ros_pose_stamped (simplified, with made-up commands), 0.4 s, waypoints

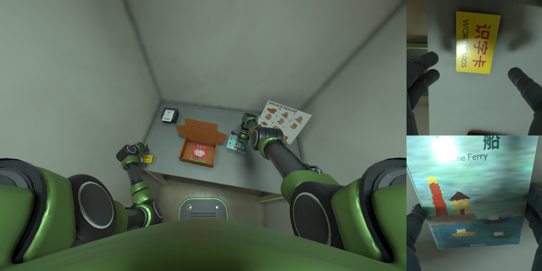R 564 -275 810, 0 0 -100, 94 -34 0, 115, tips 0 -67 146, 12 65 147, -12 65 147. L 447 402 847, 0 0 -100, 100 -6 0, 84, tips 0 51 146, 12 -50 147, -12 -51 147. Base. Head 0 60. Camera 101 0 1744, 50 0 -87, 0 -100 0
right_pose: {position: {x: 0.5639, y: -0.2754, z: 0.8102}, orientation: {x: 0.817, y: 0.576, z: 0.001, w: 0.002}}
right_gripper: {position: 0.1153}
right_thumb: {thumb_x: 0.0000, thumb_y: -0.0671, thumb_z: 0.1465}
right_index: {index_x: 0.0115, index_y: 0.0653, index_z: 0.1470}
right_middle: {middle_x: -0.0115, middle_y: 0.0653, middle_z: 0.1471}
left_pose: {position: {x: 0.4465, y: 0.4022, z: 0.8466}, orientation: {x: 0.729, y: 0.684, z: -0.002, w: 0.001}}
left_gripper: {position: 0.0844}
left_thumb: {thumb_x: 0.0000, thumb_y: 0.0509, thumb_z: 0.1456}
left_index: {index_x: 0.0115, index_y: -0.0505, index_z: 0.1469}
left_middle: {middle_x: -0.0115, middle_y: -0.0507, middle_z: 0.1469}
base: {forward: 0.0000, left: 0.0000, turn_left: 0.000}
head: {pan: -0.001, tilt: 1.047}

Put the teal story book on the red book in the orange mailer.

right_pose: {position: {x: 0.5654, y: -0.2758, z: 0.8219}, orientation: {x: 0.817, y: 0.576, z: 0.017, w: 0.026}}
right_gripper: {position: 0.1002}
right_thumb: {thumb_x: 0.0000, thumb_y: -0.0535, thumb_z: 0.1492}
right_index: {index_x: 0.0115, index_y: 0.0540, index_z: 0.1489}
right_middle: {middle_x: -0.0115, middle_y: 0.0539, middle_z: 0.1489}
left_pose: {position: {x: 0.4468, y: 0.4024, z: 0.8465}, orientation: {x: 0.729, y: 0.684, z: -0.002, w: 0.001}}
left_gripper: {position: 0.0840}
left_thumb: {thumb_x: 0.0000, thumb_y: 0.0512, thumb_z: 0.1456}
left_index: {index_x: 0.0115, index_y: -0.0501, index_z: 0.1469}
left_middle: {middle_x: -0.0115, middle_y: -0.0498, middle_z: 0.1469}
base: {forward: 0.0000, left: 0.0001, turn_left: 0.000}
